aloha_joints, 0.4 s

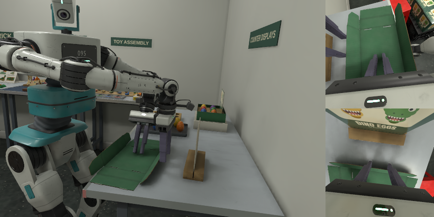R joints 82 5 -93 57 86 -81 42, 559 -22 825, 2 2 -100, 17 -98 -2, 60. L joints 61 38 -82 107 72 -57 -13, 426 12 798, 10 -51 -85, -98 -18 0, 18. Torso joints 341. Base. Camera 847 -767 1200, -37 90 -24, 92 39 5
[1.056, 0.656, -1.423, 1.873, 1.249, -0.991, -0.228, 0.14, 1.437, 0.094, -1.623, 0.995, 1.496, -1.418, 0.736, 0.47, 0.341, 0.000, 0.000, 0.000]

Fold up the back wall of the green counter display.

[1.046, 0.644, -1.438, 1.849, 1.230, -0.992, -0.224, 0.14, 1.438, 0.269, -1.598, 1.243, 1.508, -1.428, 0.800, 0.47, 0.340, 0.000, 0.000, 0.000]
